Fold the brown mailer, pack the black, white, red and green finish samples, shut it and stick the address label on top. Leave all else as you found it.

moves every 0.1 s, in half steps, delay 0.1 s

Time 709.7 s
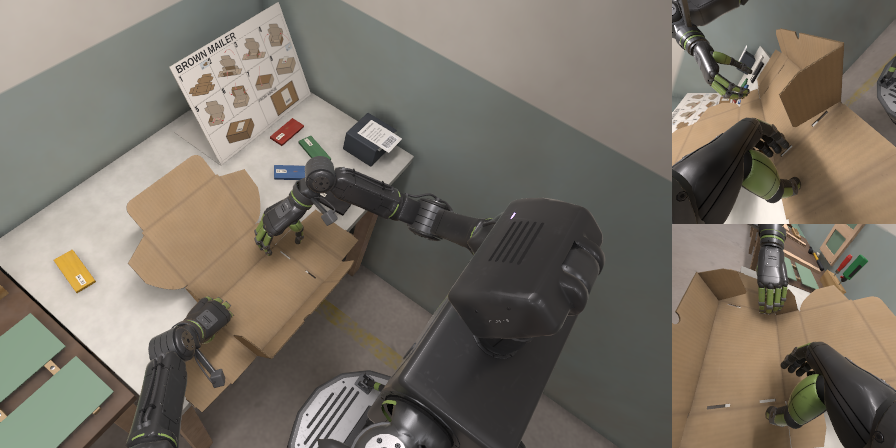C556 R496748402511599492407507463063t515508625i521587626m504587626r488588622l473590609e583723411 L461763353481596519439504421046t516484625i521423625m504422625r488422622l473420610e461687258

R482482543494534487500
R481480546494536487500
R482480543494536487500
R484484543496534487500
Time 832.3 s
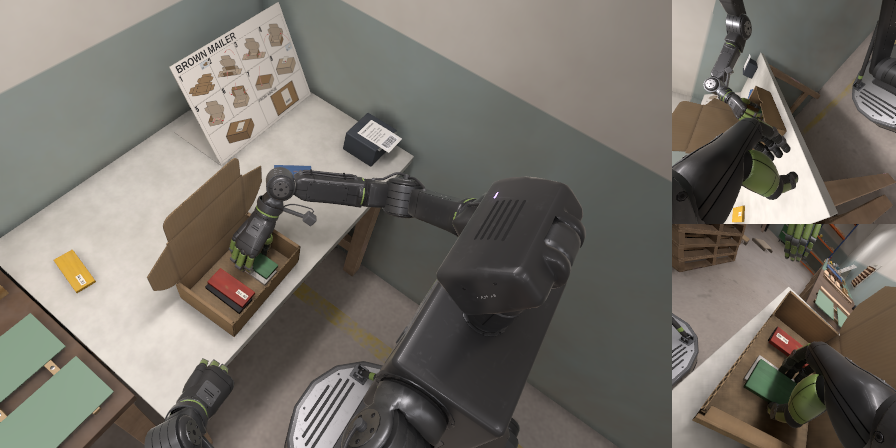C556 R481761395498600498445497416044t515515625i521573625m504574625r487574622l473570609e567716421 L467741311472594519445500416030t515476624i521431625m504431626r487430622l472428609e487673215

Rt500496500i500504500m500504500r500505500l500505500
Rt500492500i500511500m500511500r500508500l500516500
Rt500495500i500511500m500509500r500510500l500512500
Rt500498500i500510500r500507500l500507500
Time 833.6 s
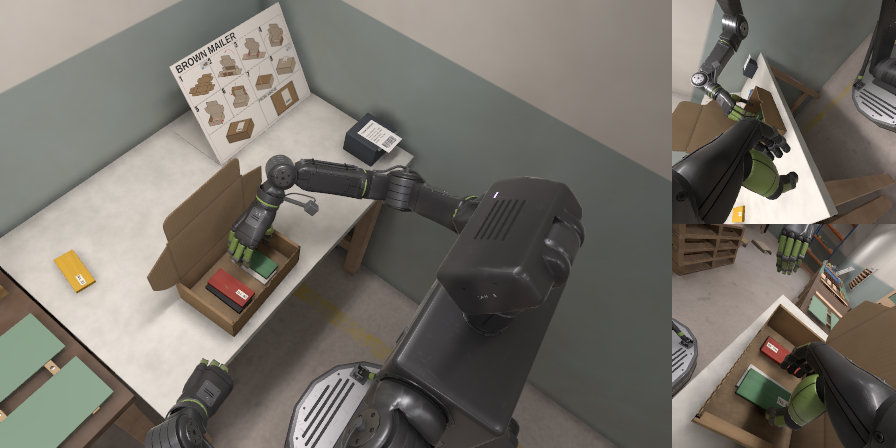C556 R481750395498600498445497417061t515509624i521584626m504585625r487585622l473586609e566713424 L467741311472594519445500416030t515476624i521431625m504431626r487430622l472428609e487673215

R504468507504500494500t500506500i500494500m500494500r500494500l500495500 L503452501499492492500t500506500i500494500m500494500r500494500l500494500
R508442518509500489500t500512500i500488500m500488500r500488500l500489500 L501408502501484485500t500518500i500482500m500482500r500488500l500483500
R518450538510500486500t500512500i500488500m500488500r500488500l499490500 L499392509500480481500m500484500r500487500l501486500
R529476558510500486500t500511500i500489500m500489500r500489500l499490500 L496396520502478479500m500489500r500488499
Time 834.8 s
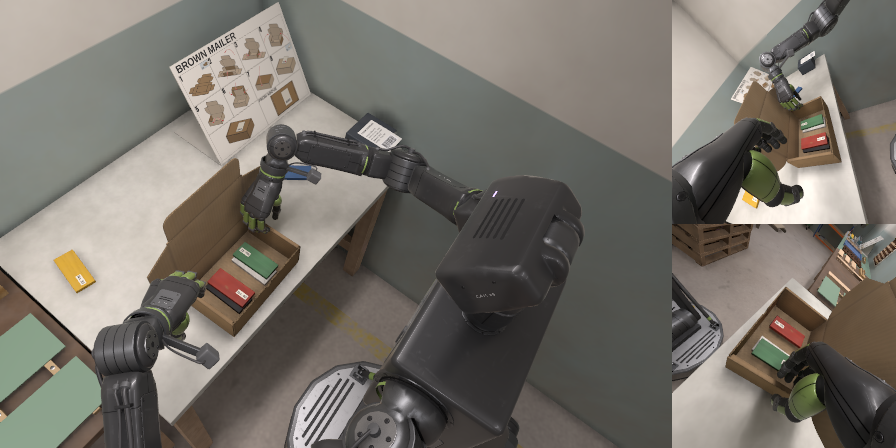C556 R487745414513599510446516417024t515527624i521566625m504567625r487568622l472570610e565704430 L458701339502599515482515403066t515494624i521413625m504413626r487412621l472411609e469683241

R496528506 L474450588501480483500
L476452590503480482500
L482458594503480482500
R502496499 L491468597500480481500
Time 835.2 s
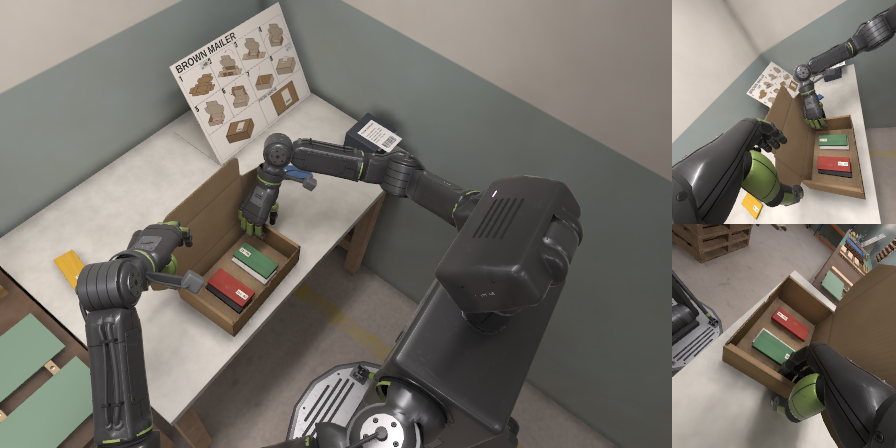C556 R486751415513599510446516417026t515526624i521567626m504567625r487568622l472570610e564706428 L452690359514598516499516401066t515494624i521413625m504413626r487412621l472411609e461681262

L504480599500478481500
L513492599503478482500
L517498600503480484500
L521498600503480482500
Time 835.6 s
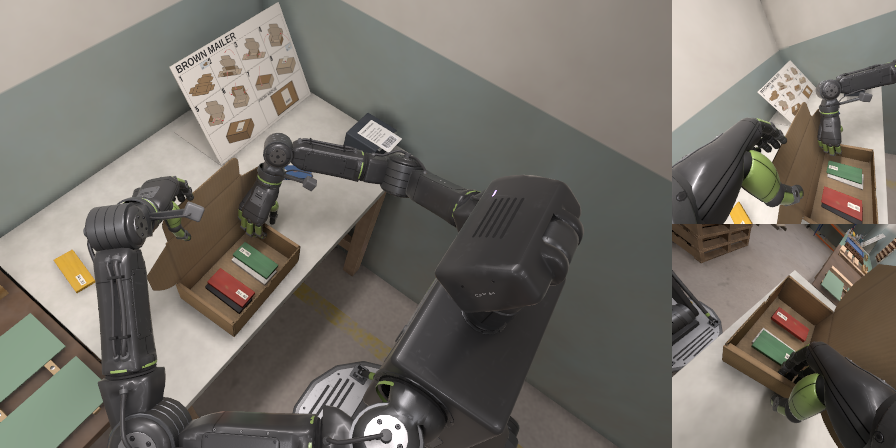C556 R486751415513599510446516417026t515526624i521567626m504567625r487568622l472570610e564706428 L453686381526595519517515403066t515494624i521413625m504413626r487412621l472411609e459678282

L521498600503480482500e514486582
L519500593501482485500
L512500557501488491500
hold
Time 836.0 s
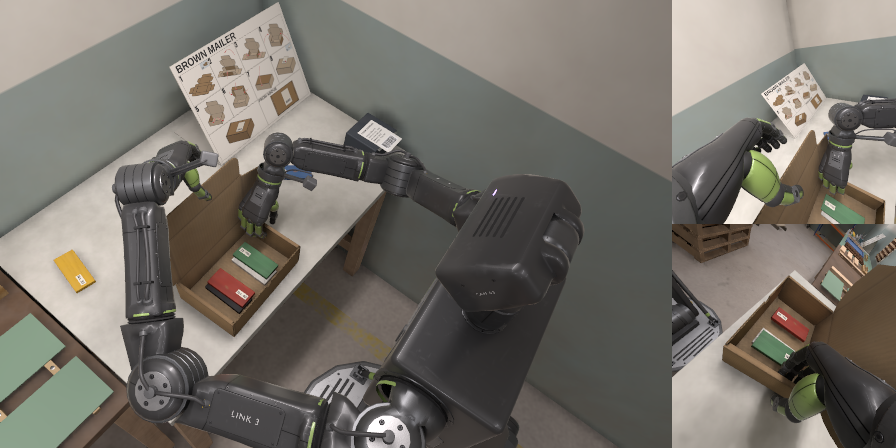C556 R486751415513599510446516417026t515526624i521567626m504567625r487568622l472570610e565705428 L457685403535591524532512406066t515494624i521413625m504413626r487412621l472411609e462676300

hold
hold
hold
hold
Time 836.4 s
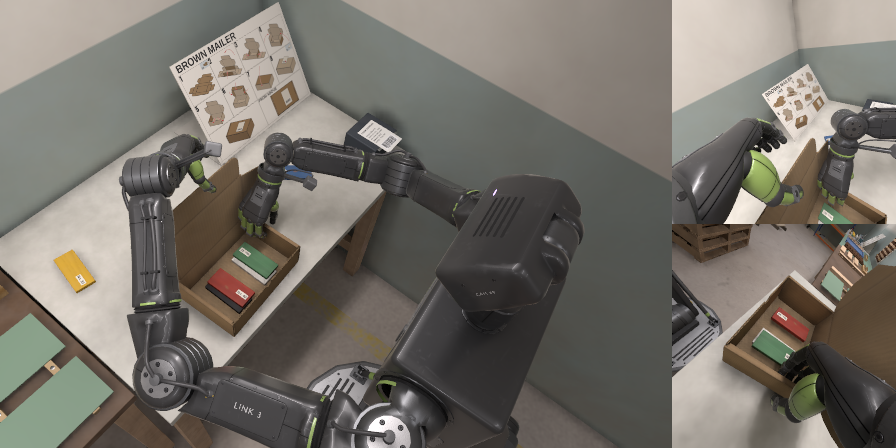C556 R486751415513599510446516417026t515526624i521567626m504567625r487568622l472570610e565705428 L458685405536590525534512407066t515494624i521413625m504413626r487412621l472411609e463676301

hold
R501498497 L503496497
hold
hold
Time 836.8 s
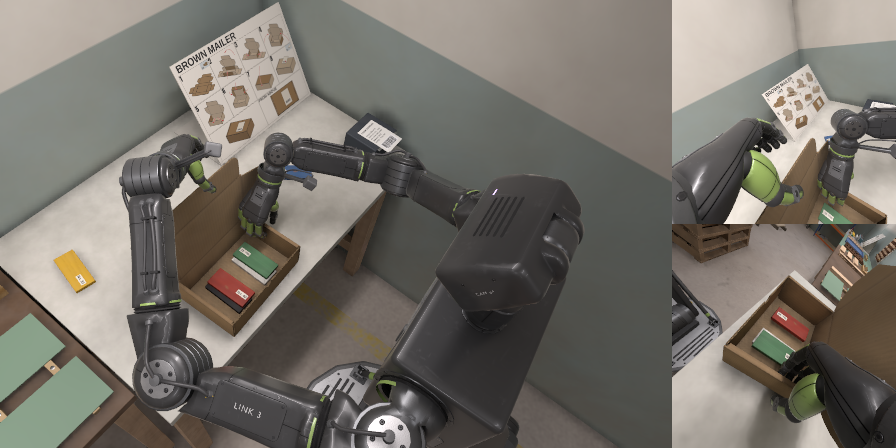C556 R486751415513599510446516417026t515526624i521567626m504567625r487568622l472570610e565705428 L458685405536590525534512407066t515494624i521413625m504413626r487412621l472411609e463676301

hold
Rt500504500i500493500m500495500r500494500l500495500 L501512497
L501526497
Rt500504500i500493499m500495500r500494499l500494500 L501534497502500499500
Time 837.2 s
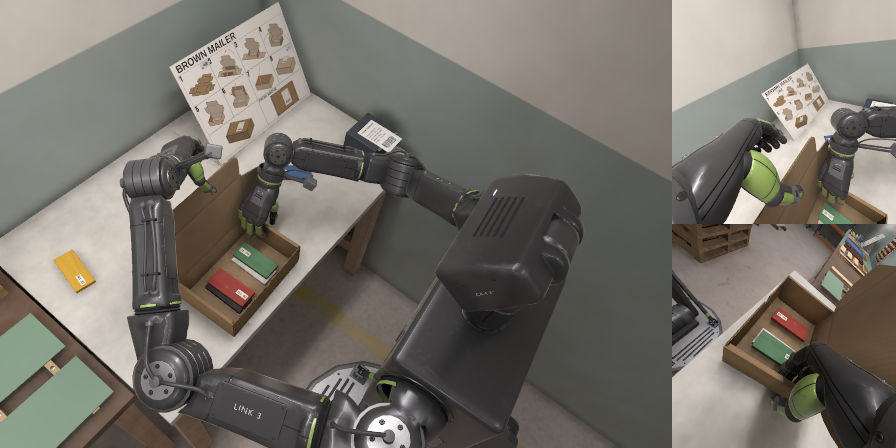C556 R486751415513599510446516417021t515528624i521564626m504565626r487565622l472568610e565705428 L458687405536590525534512407066t515494624i521413625m504413626r487412621l472411609e463676301

Rt500504500i500499499m500501500r500494499l500494500 L501534497
Rr500494500l500494500 L501532497
Rt500503500r501498500l500494500 L504528494
R502498499t500504500i500501500r501501500l500494500 L524510482
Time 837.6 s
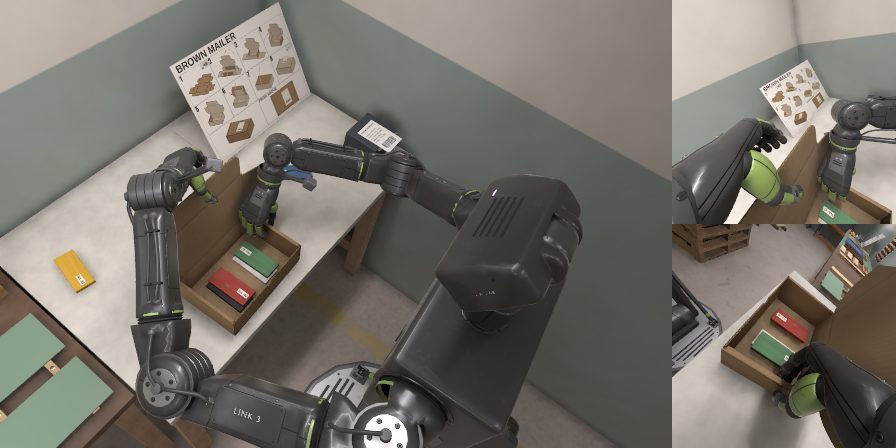C556 R486751415513599510446516417015t515532624i521562625m504564626r487559622l472560610e564705428 L458695405536590526534513407066t515494624i521413625m504413626r487412621l472411609e463681300

R502500499t500504500l500494499 L547492468
R501500497t500504500 L559486462503498501500
Rt500504500l501499500 L559496462504498505500
R502500499t500504498i500498499m500498499r500499499l501505500 L558510465506498506500e496516455
